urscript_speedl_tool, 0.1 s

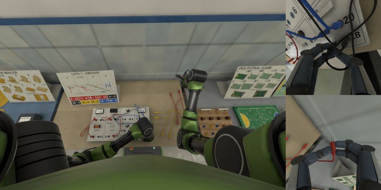R 318 673 514, 20 59 78, 36 -79 50, 6, tips 0 -12 128, 12 12 131, -12 11 130. L -19 840 107, -38 92 6, 77 35 -54, 0, tips 0 2 141, 12 -16 148, -12 0 142. Base. Head 0 62. Camera 905, 0 88 47, 100 0 0

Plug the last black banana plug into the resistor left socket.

speedl(in_tool([0.011, 0.026, 0.010, 0.02, -0.03, 0.12]), a=5) # right
rq_move(255) # right
set_thumb([0.000, 0.000, 0.000]) # right
set_index([0.000, 0.000, 0.000]) # right
set_middle([0.000, 0.000, 0.000]) # right
speedl(in_tool([0.000, 0.000, 0.000, 0.00, 0.00, 0.00]), a=5) # left
rq_move(255) # left
set_thumb([0.000, 0.000, 0.000]) # left
set_index([0.000, 0.000, 0.000]) # left
set_middle([0.000, 0.000, 0.000]) # left
set_base([0.000, 0.000, 0.00])
set_head([0.00, 0.00])
